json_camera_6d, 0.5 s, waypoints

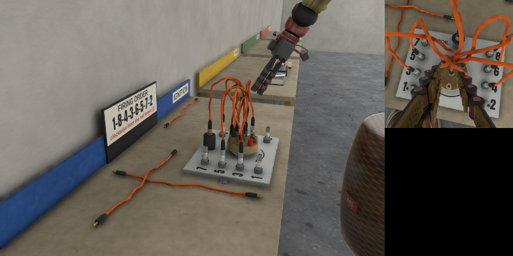R 236 -150 1145, -47 80 36, 9 -36 93, 27. Base. Camera 572, 1 -93 -37
{"arm": {"position": [0.236, -0.150, 1.145], "rotation": [-0.877, -0.470, -0.102, 0.087, -0.364, 0.927], "gripper": 0.027}, "base": [0.000, 0.000, 0.000]}

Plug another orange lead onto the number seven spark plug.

{"arm": {"position": [0.133, -0.201, 1.097], "rotation": [-0.963, -0.166, -0.210, -0.132, -0.385, 0.913], "gripper": 0.027}, "base": [0.000, 0.000, 0.000]}
